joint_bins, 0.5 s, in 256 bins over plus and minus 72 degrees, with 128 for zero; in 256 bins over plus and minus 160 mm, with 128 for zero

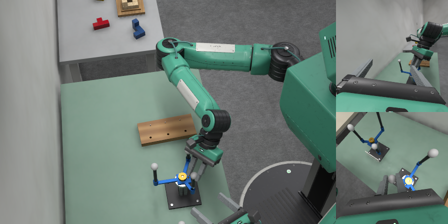R joints 90 39 -79 125 -113 84 63, 545 -79 997, 50 21 -84, 38 -92 0, 22. L joints 43 8 0 108 84 -85 127, 604 94 1138, 24 -97 -7, -88 -18 -43, 110. Torso joints 554. Camera 1011 638 2488, -28 -53 -80, -87 50 -3

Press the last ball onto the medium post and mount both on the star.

127 128 128 128 127 127 128 0 128 128 128 128 128 128 128 255 128
